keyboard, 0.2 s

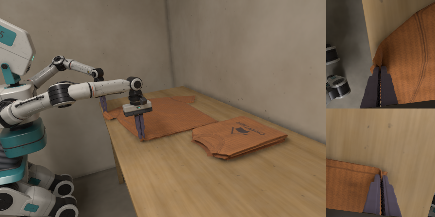R -154 457 966, 0 100 -1, -93 -1 -36, 4. L -441 453 1393, 0 100 0, 94 0 35, 3. Base. Camera 1284, -3 32 95, 99 10 0

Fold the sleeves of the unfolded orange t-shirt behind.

R> a18 s7 x3 L> a18 r1 s6 x2
